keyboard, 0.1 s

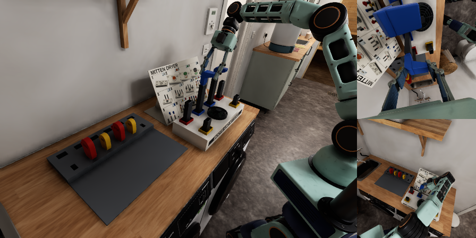R 170 301 803, -33 85 -40, 79 1 -62, 61. Base. Camera 604, 5 58 81, 100 -9 0

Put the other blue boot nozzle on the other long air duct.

> f3 x9
